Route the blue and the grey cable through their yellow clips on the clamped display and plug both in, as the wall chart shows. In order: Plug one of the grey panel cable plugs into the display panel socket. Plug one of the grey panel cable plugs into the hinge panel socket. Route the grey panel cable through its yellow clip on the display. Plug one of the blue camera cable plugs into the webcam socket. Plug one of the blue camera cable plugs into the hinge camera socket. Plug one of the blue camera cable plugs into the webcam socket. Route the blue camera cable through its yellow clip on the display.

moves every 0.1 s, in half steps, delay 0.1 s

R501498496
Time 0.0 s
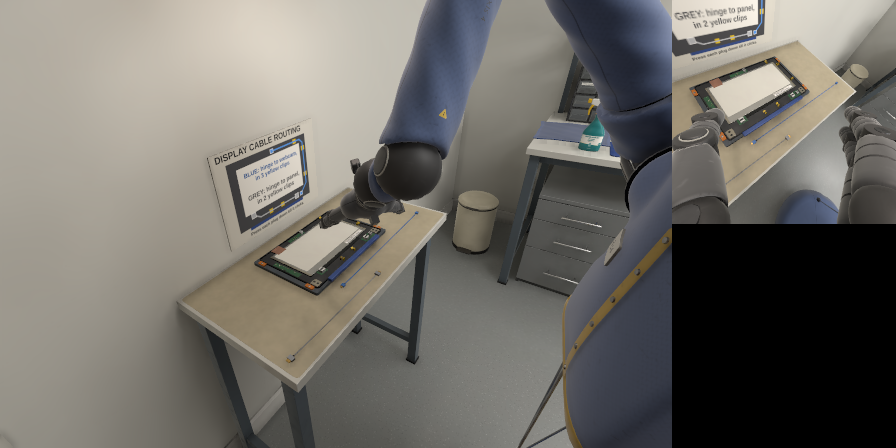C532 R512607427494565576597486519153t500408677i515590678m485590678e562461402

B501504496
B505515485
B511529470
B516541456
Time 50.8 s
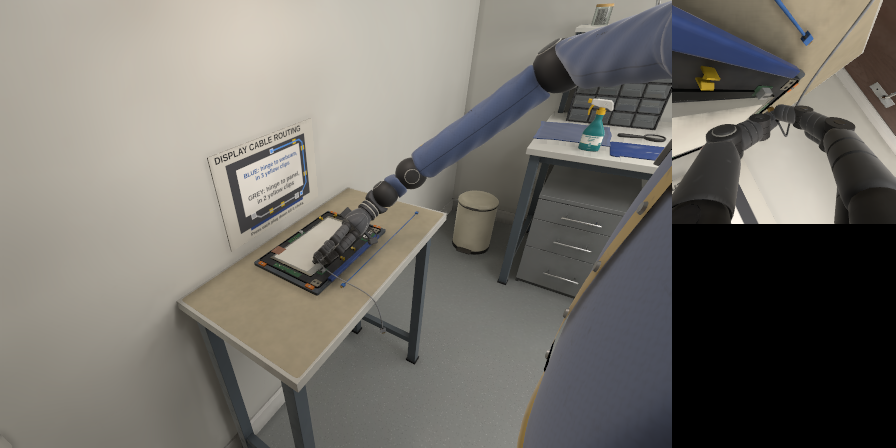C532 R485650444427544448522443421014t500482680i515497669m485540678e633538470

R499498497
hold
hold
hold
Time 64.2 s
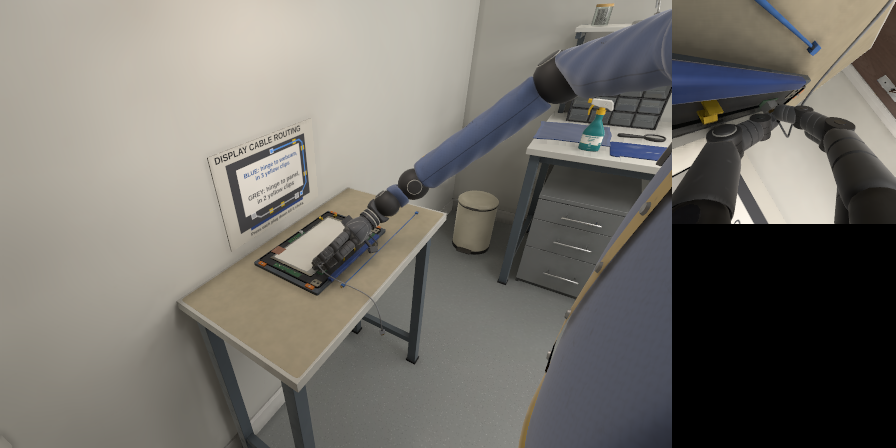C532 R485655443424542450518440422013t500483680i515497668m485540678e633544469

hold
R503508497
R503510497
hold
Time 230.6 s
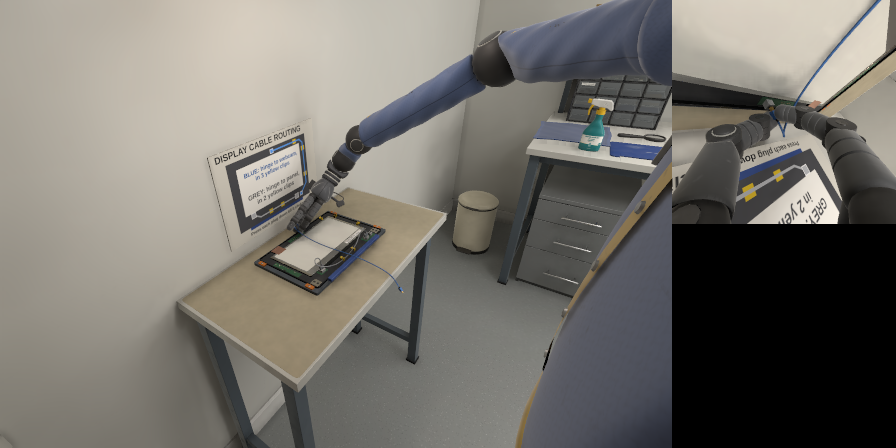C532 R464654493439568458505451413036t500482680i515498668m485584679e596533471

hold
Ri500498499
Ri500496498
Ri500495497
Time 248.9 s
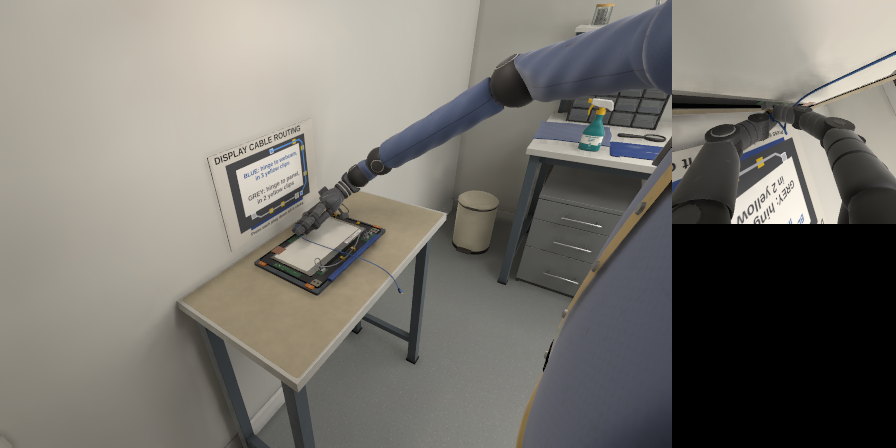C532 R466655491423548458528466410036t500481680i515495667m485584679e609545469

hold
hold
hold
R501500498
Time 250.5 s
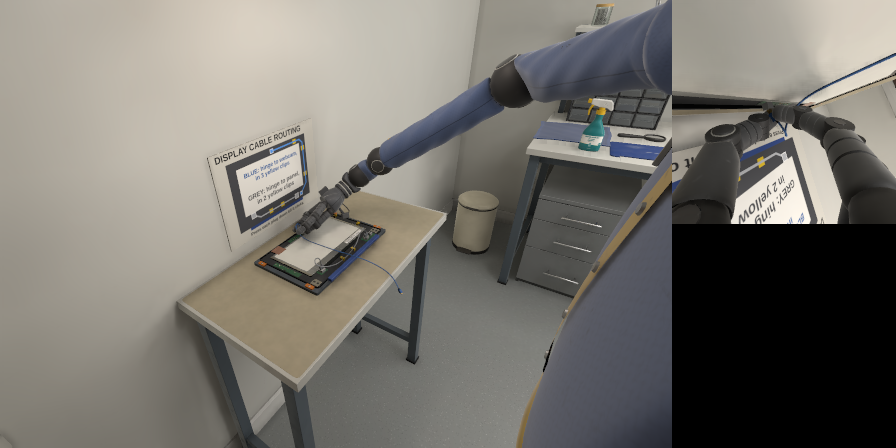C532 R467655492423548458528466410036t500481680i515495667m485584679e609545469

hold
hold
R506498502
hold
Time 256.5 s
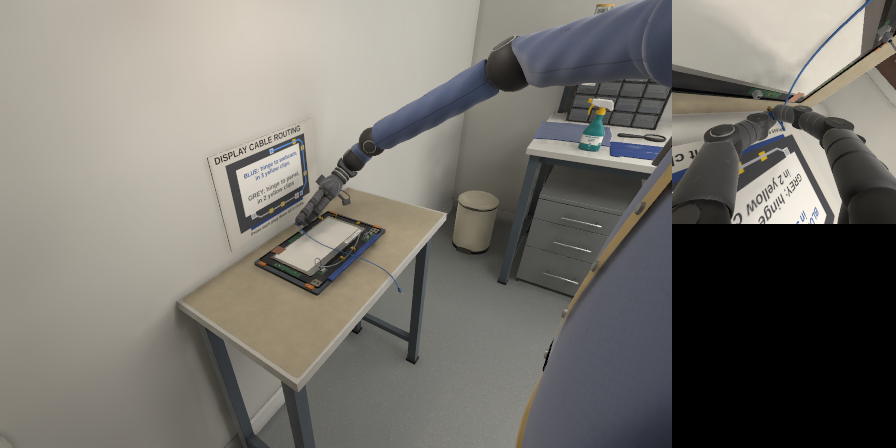C532 R469648492433555451520450416039t500479681i515496670m485584679e605536471

hold
hold
R530476488495504496500i500499497
R562458479488508491500i500498495
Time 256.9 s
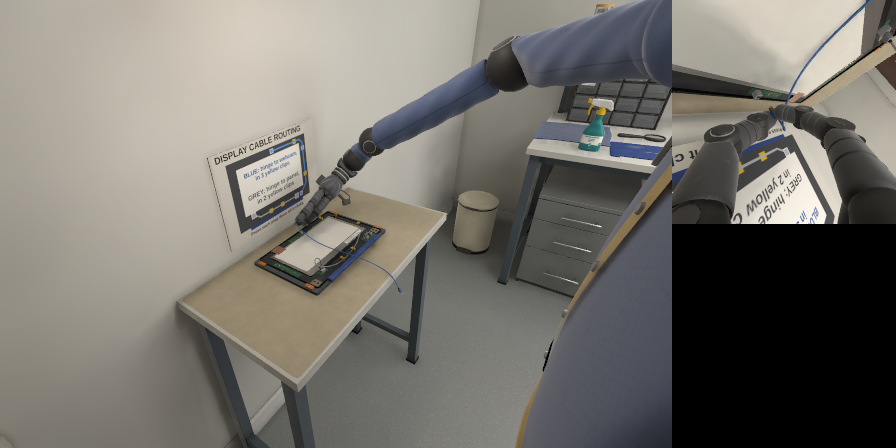C532 R469648492433555451520450416040t500479681i515497669m485584679e605536471

R580446475487510490500e584466509
R578450470485510490500i500497495e583466502
R578460466485510490500i500497497
R579474462483512489500i500497500
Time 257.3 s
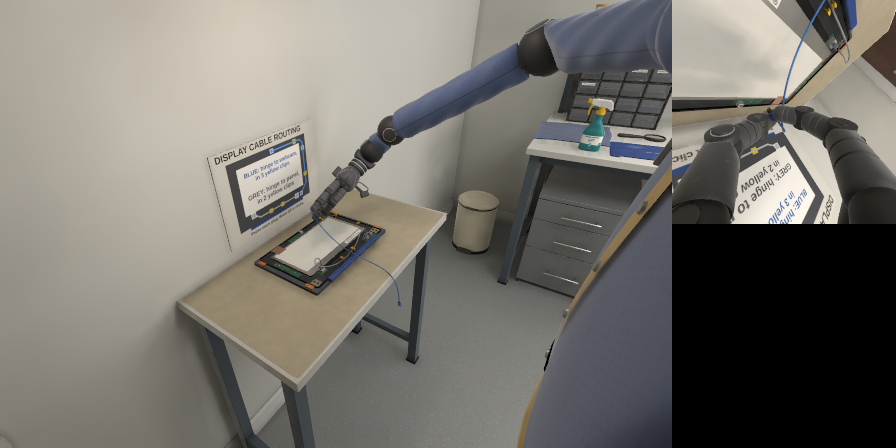C532 R485638486433555451509441420039t500479681i515496664m485584679e623528473

R583484457481512488500
R588492455479512488500
R590496451479512488500e584496483
R593498448480514486500e584494481
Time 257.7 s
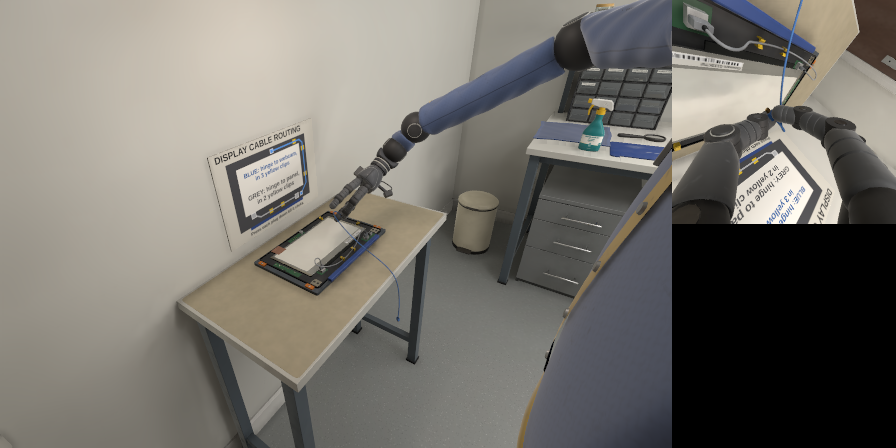C532 R503636478432555451496430428038t500479681i515495665m485584679e643526471

R589500447480514486500e578498481
R589504448479512488500e575500478
R582512450479512488500e567502477
R579518451481512488500e560506478
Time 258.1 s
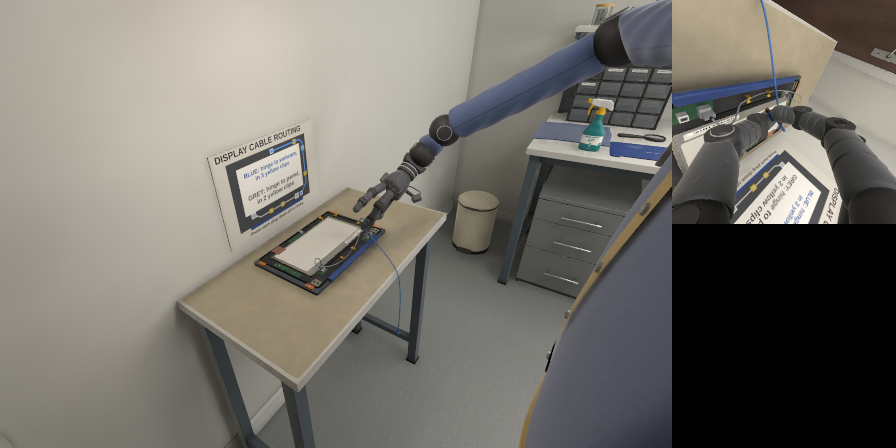C532 R521637467432554450482422440038t500479681i515494665m485584679e661524467

R573528449483512489500e554508478
R569536449483510489500
R564544452483510489500
R559546452485510490500
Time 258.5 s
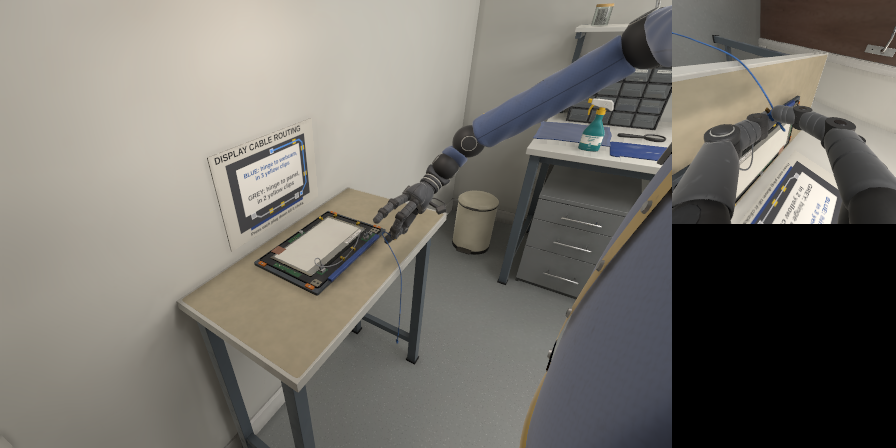C532 R538645456432553449469417454038t500479681i515494665m485584679e675526461

R556544455487510490500
R550536459488508491500
R535524471491506495500
R519512484
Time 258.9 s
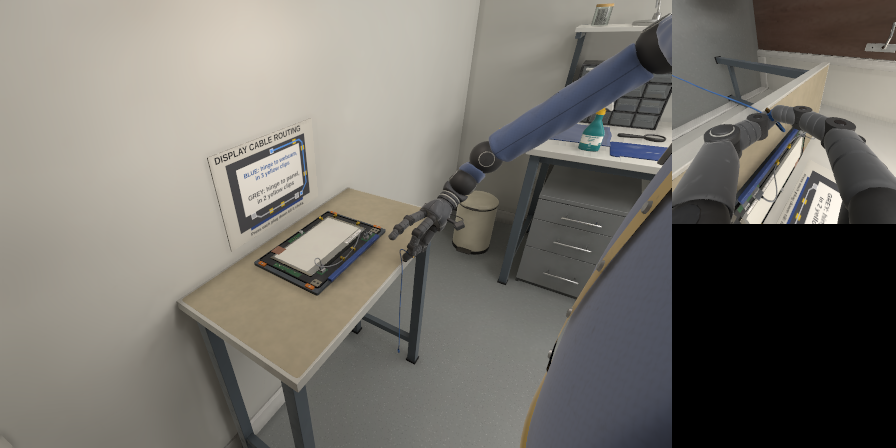C532 R547652449432553449462415463038t500479681i515494665m485584679e680528458

R507504492499500497500
R501500496
hold
hold
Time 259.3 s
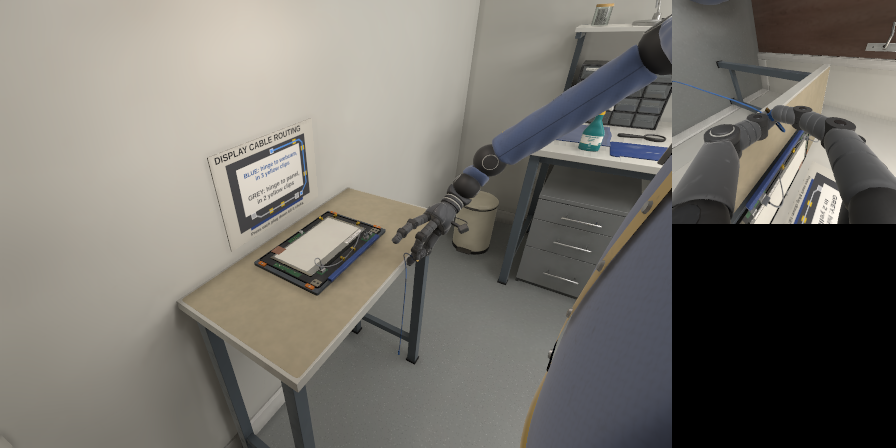C532 R549654448433553449461415464038t500479681i515494665m485584679e682528457

hold
hold
hold
hold
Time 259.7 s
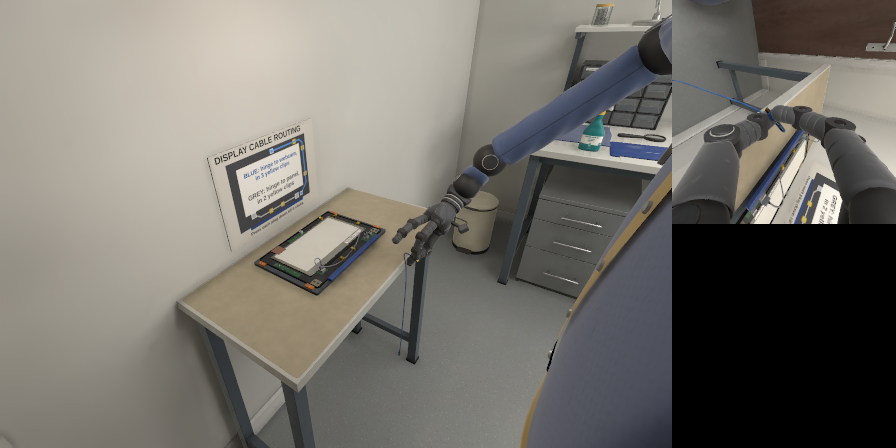C532 R549654448433553449461415464038t500479681i515494665m485584679e682528457

hold
hold
hold
hold
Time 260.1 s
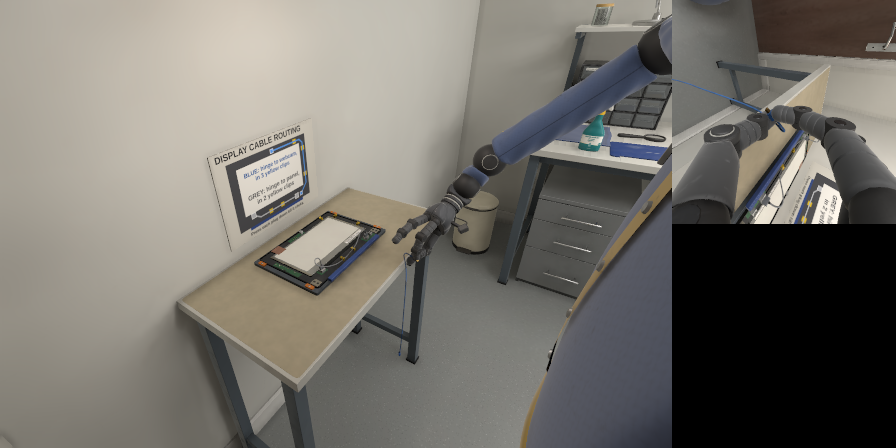C532 R549654448433553449461416464038t500479681i515494665m485584679e681528457

hold
hold
hold
hold
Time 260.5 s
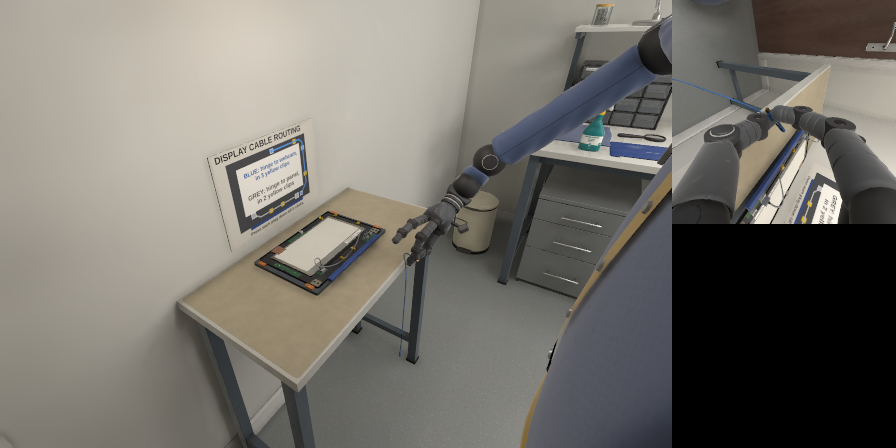C532 R549654448433553449461415464038t500479681i515494665m485584679e681528457

R501492496
R510468485500502500500
R520438476
R525422469
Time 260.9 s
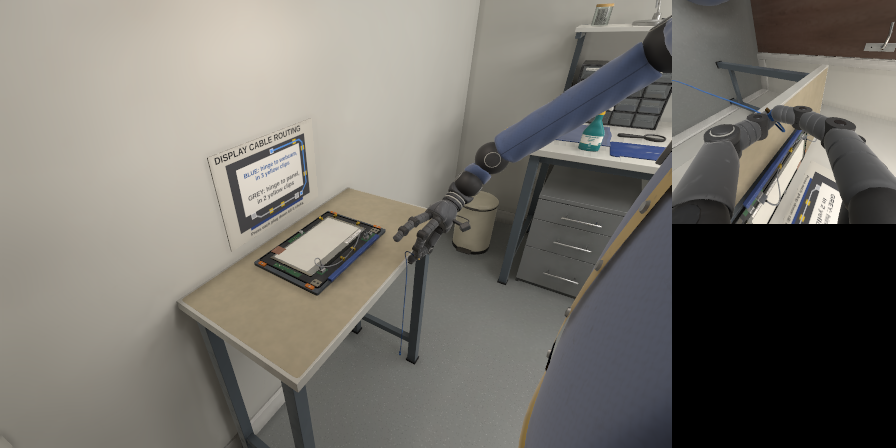C532 R550650446432553449460415464038t500479681i515494665m485584679e684527456

R524418471500502500500
R521412474
R519406479
R515396482
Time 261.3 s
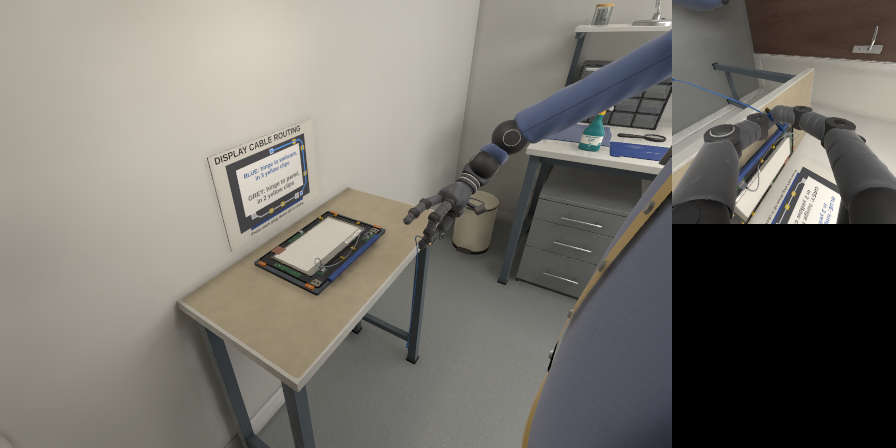C532 R555633441432554451459416464038t500479681i515494665m485584679e696520450

R512388485
R511384487
R511384489
R507382492
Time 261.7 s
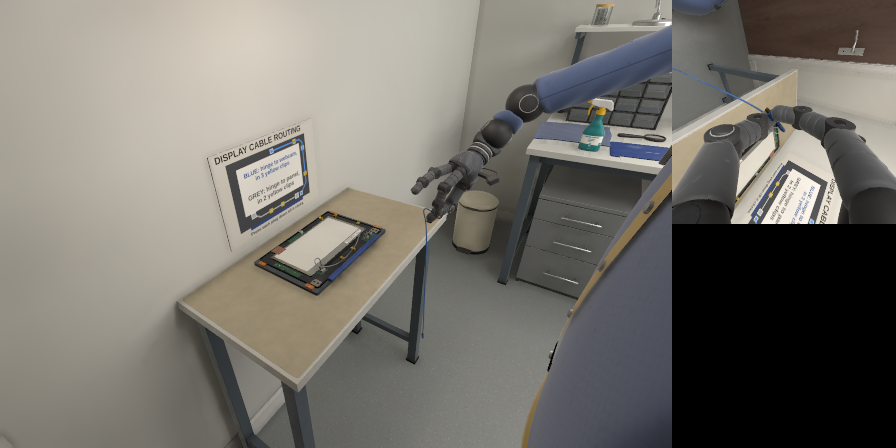C532 R558610439432554451459416464038t500479681i515494665m485584679e708513441

R502380494e531490469
R497380497e525496475
R494382498e520500482
R492382499e512496485
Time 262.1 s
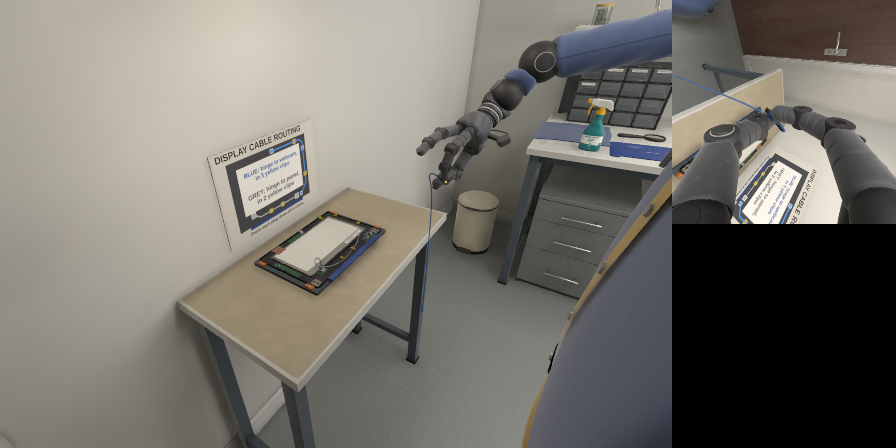C532 R558583438431554451459416464038t500479681i515494665m485584679e716510434

R492384499
R492382499
R490380498
R487384499
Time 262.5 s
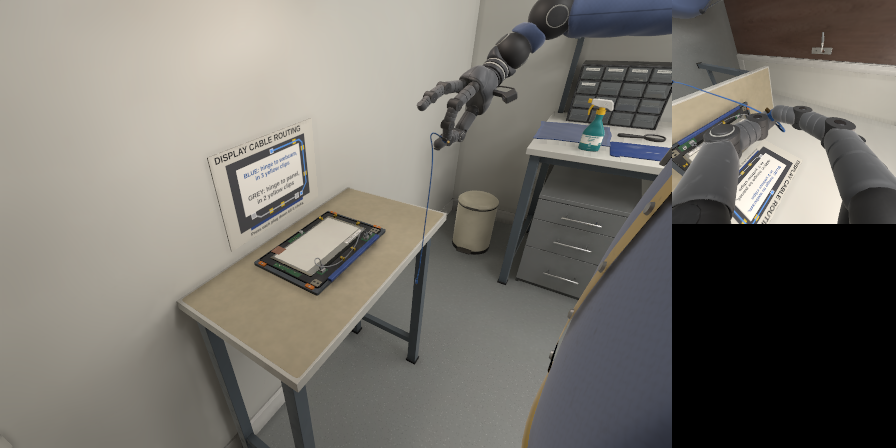C532 R557562439431554451459416465038t500479681i515494665m485584679e718509432

R484390502
R472406511
R457426518
R441450524
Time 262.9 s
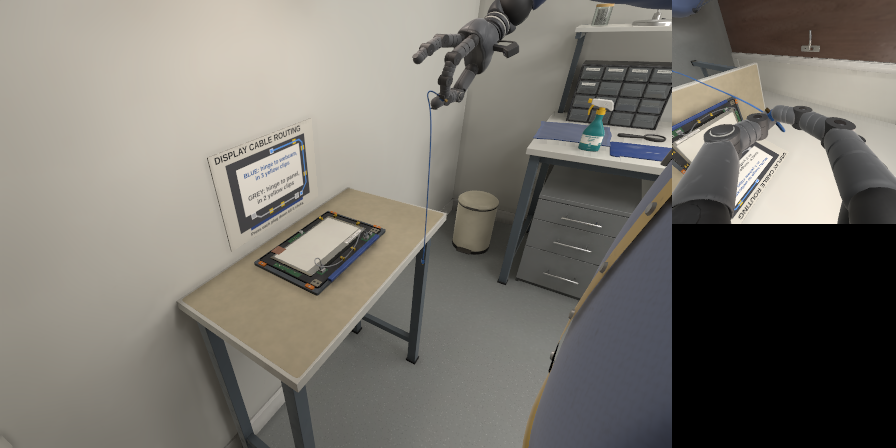C532 R553541441431554451460416465038t500479681i515494665m485584679e715508435

R428470532
R422482536
R418486539
R421488542e431484546
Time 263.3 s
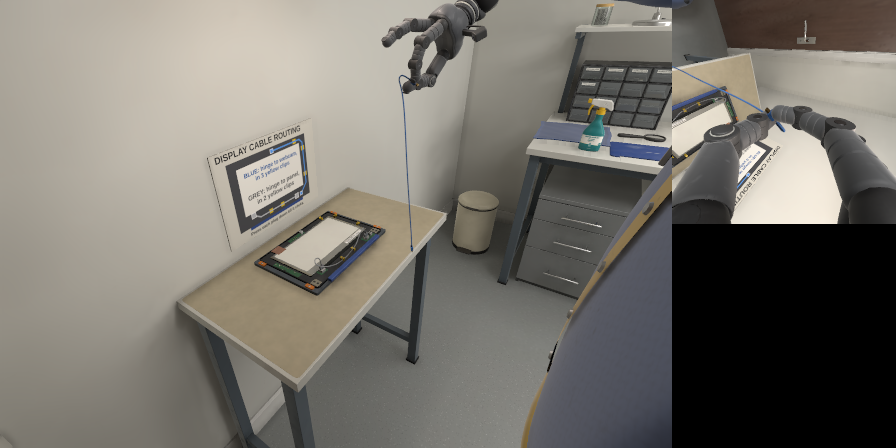C532 R536535450432553450460415465038t500479681i515494665m485584679e697505450

R424490546e431486544
R428492554e432488542
R430498559
R432498564
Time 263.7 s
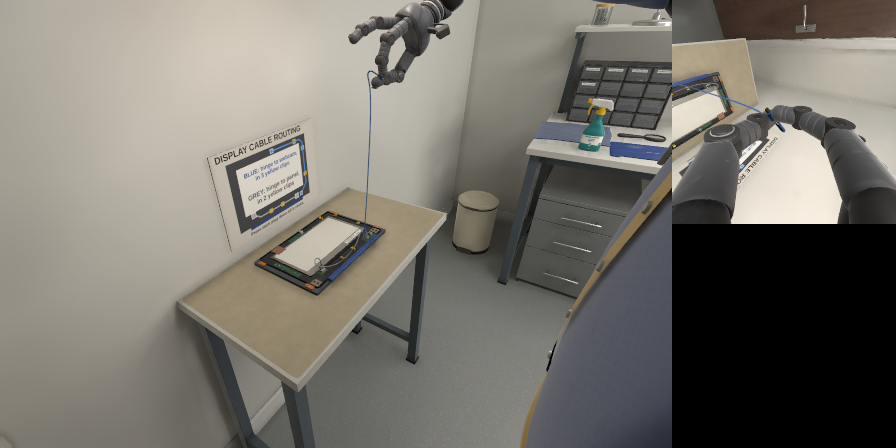C532 R520534461432553449460415465038t500479681i515494665m485584679e681502459

R434500565
R434500565
R434500565e425484529
R435500563e422482525
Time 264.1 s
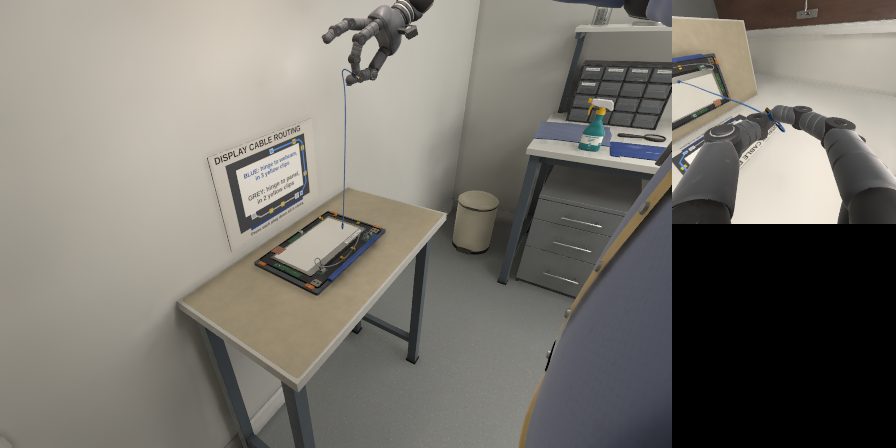C532 R508534474432553449460415465038t500479681i515494665m485584679e669501464

R437498563
R437500563
R438500562
R445502558
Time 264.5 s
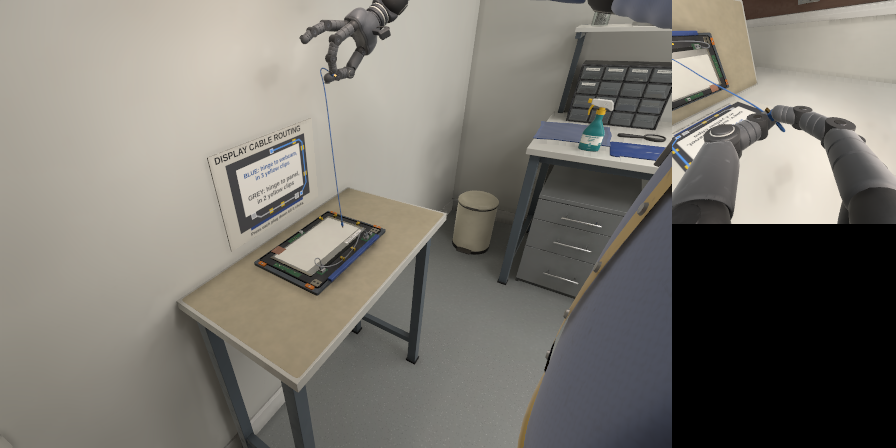C532 R495535488432552449460415465038t500479681i515494665m485584679e652498470

R453506555
R462510548
R471514542
R476516540
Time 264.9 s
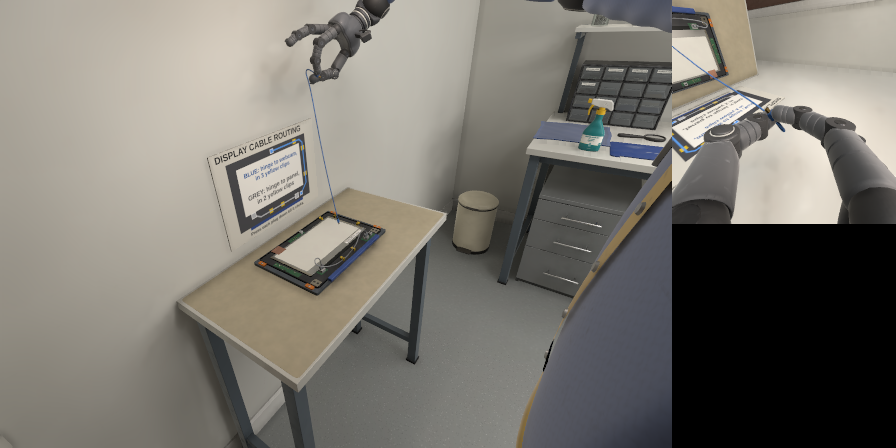C532 R485537500432552449460415465038t500479681i515494665m485584679e637496473

R479518539
R480516535
R484514530
R489508517
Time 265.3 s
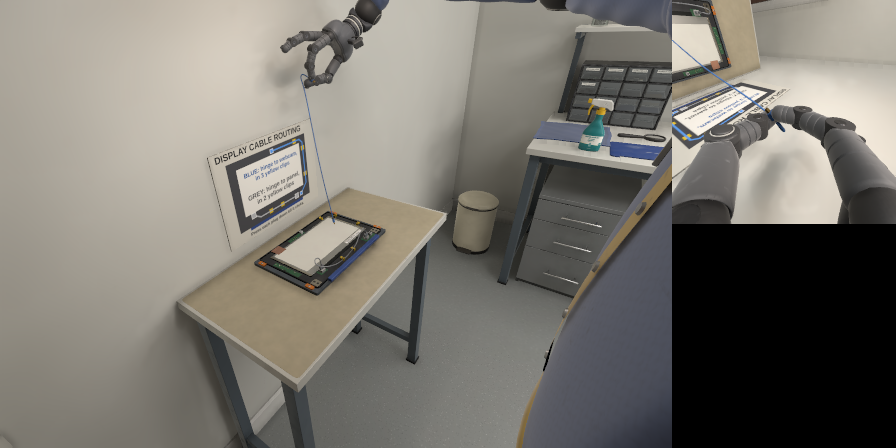C532 R481542509432552449460415465038t500479681i515494665m485584679e625495474

R493502508
hold
R499498497503500499500
R501498496
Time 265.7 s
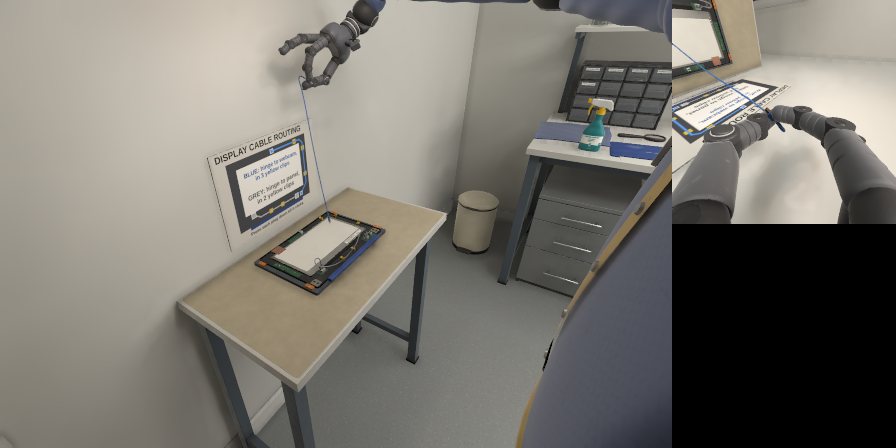C532 R480543511431553450460415465038t500479681i515494665m485584679e623495474

hold
hold
hold
hold
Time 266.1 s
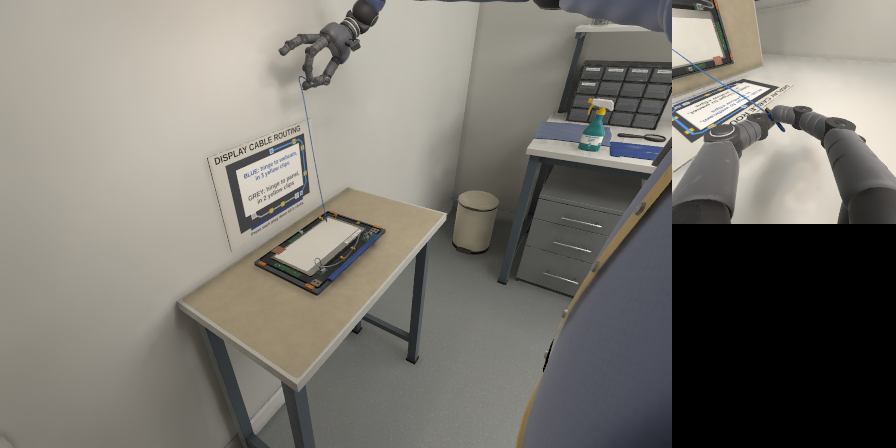C532 R480543511432553450460416465038t500479681i515494665m485584679e623494474

R500496494
hold
hold
hold
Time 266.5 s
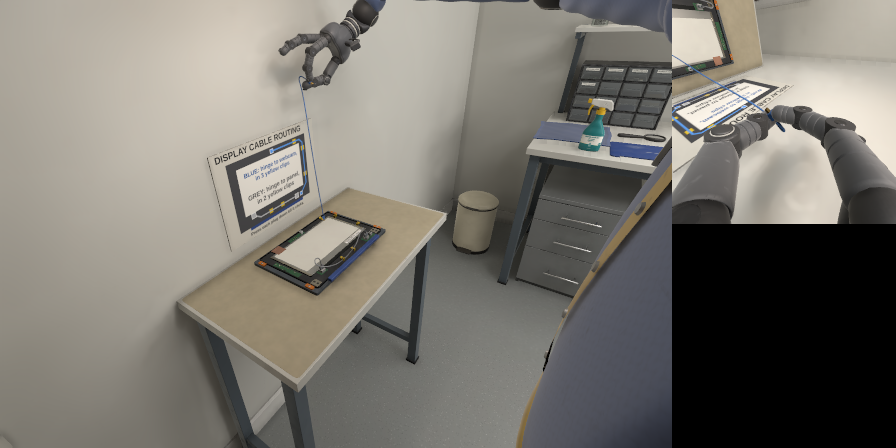C532 R480543511432553450460416465038t500479681i515494665m485584679e623494474

hold
hold
hold
hold
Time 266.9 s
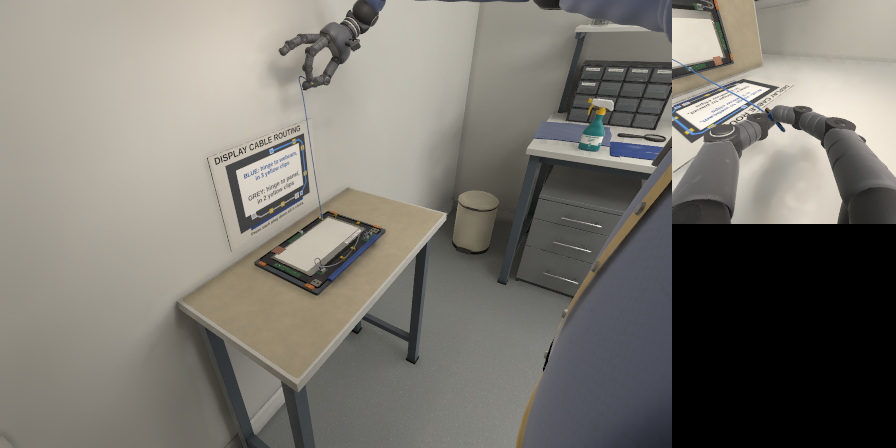C532 R480543511432553450460416465038t500479681i515494665m485584679e623494474

hold
hold
hold
hold
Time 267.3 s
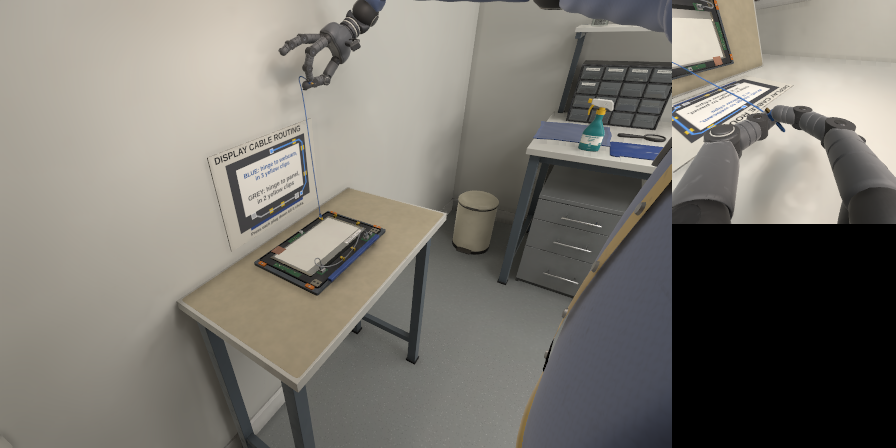C532 R480543511432553450460416465038t500479681i515494665m485584679e623494474

hold
hold
hold
hold
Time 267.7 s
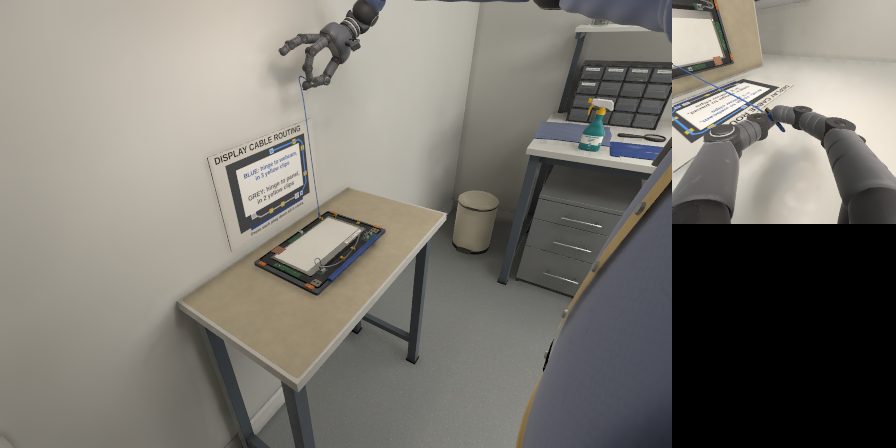C532 R480543511432553450460416465038t500479681i515494665m485584679e623494474

hold
hold
hold
hold
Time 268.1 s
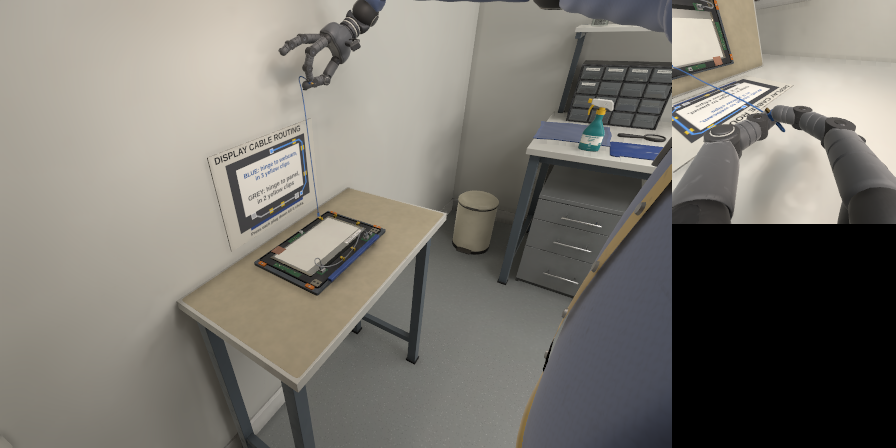C532 R480543511432553450460416465038t500479681i515494665m485584679e623494474

hold
hold
hold
hold
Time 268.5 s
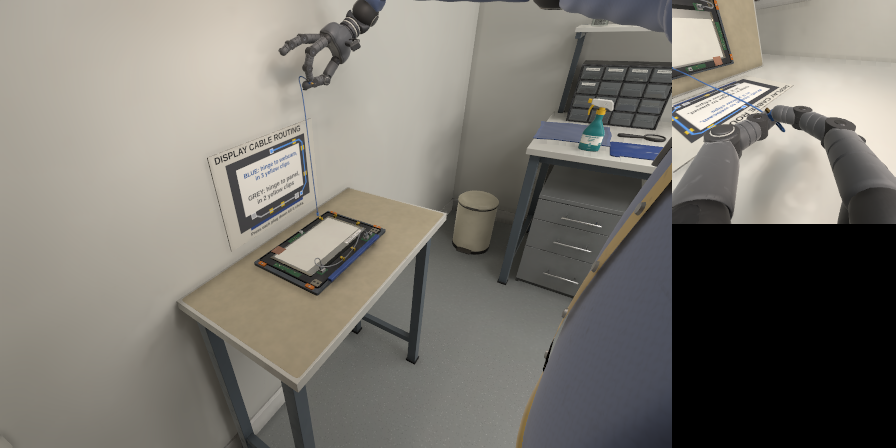C532 R480543511432553450460416465038t500479681i515494665m485584679e623494474

hold
hold
hold
hold
